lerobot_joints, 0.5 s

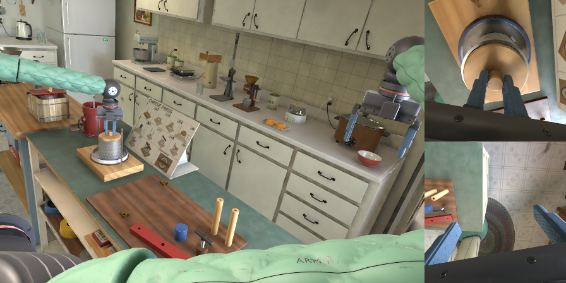R joints 140 63 -123 87 110 -103 21, 740 -572 515, 0 0 -100, 0 -100 0, 110. L joints 106 53 -117 85 101 -77 73, 869 447 169, 0 -1 -100, 69 -72 0, 23. Torso joints 705. Base. Camera -30 -499 749, 83 38 -41, 48 -87 15
{"right_j1.pos": 139.7, "right_j2.pos": 62.8, "right_j3.pos": -122.6, "right_j4.pos": 87.4, "right_j5.pos": 110.0, "right_j6.pos": -103.4, "right_j7.pos": 20.7, "right_grip.pos": 100, "left_j1.pos": 106.5, "left_j2.pos": 53.0, "left_j3.pos": -116.7, "left_j4.pos": 85.5, "left_j5.pos": 101.2, "left_j6.pos": -76.9, "left_j7.pos": 72.8, "left_grip.pos": 21, "t1.pos": 704.7, "forward.pos": 0.0, "left.pos": 0.0, "turn_left.pos": 0.0}

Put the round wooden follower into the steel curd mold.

{"right_j1.pos": 139.7, "right_j2.pos": 62.8, "right_j3.pos": -122.6, "right_j4.pos": 87.4, "right_j5.pos": 110.0, "right_j6.pos": -103.4, "right_j7.pos": 20.7, "right_grip.pos": 100, "left_j1.pos": 105.5, "left_j2.pos": 53.0, "left_j3.pos": -116.6, "left_j4.pos": 85.5, "left_j5.pos": 100.7, "left_j6.pos": -76.1, "left_j7.pos": 72.9, "left_grip.pos": 0, "t1.pos": 704.8, "forward.pos": 0.1, "left.pos": -0.1, "turn_left.pos": 0.0}
